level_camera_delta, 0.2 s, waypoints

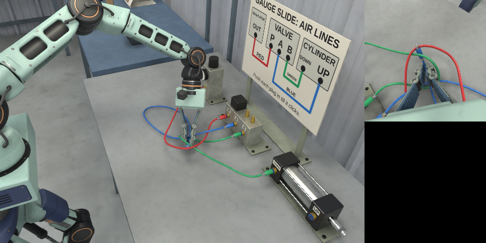R 18 720 758, -5 87 -49, -99 0 11, 5. Base. Camera 760, 0 64 77, 100 0 0

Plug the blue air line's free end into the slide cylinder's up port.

R501495496510506498495
